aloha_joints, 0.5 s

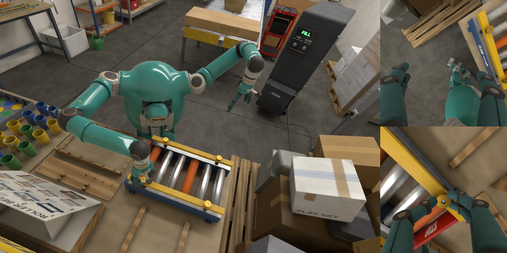R joints 103 46 -77 86 -82 89 -50, 513 -92 144, 0 -1 -100, 37 -93 1, 18, tips 0 -20 144, 12 14 146, -12 17 147. L joints 62 133 -28 117 -47 99 -43, 254 418 337, 0 0 -100, 45 -89 0, 126, tips 0 75 145, 12 -74 147, -12 -74 147. Torso joints 469. Base. Camera 897 -57 930, -64 23 -73, 20 97 12
[1.083, 2.323, -0.490, 2.040, -0.820, 1.725, -0.755, 1.00, 0.000, 0.075, 0.145, 0.012, -0.074, 0.147, -0.012, -0.074, 0.147, 1.797, 0.803, -1.352, 1.502, -1.427, 1.553, -0.866, 0.14, 0.000, -0.020, 0.144, 0.012, 0.014, 0.146, -0.012, 0.017, 0.147, 0.469, 0.000, 0.000, 0.000]

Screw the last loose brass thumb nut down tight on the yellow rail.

[1.085, 2.324, -0.493, 2.040, -0.820, 1.724, -0.757, 1.00, 0.000, 0.075, 0.145, 0.012, -0.074, 0.147, -0.012, -0.074, 0.147, 1.824, 0.810, -1.393, 1.508, -1.403, 1.526, 0.341, 0.03, 0.000, 0.007, 0.130, 0.012, -0.008, 0.136, -0.012, -0.010, 0.134, 0.469, 0.000, 0.000, 0.000]
